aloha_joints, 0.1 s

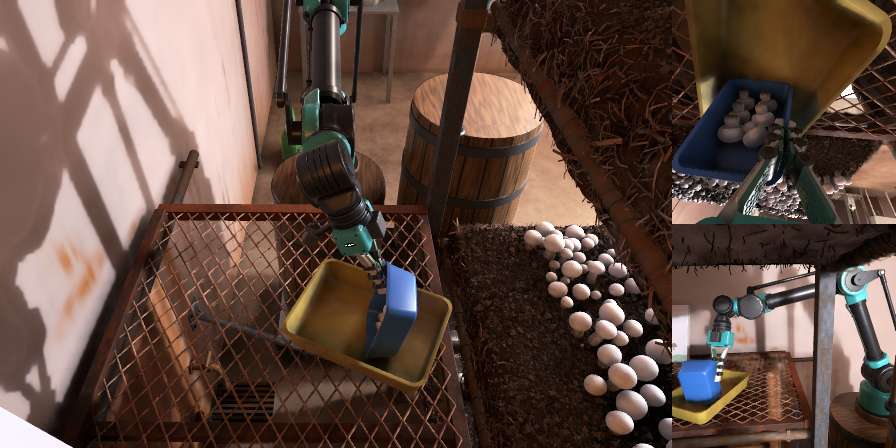R joints -91 24 103 23 83 -78, 97 654 1028, -39 12 -91, -22 -97 -3, 2. Camera 180 1212 1714, 0 -72 -70, -100 -1 0
[-1.591, 0.411, 1.791, 0.406, 1.445, -1.360, 0.02]

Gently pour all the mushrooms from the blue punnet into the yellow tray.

[-1.552, 0.412, 1.812, 0.498, 1.456, -1.398, 0.00]
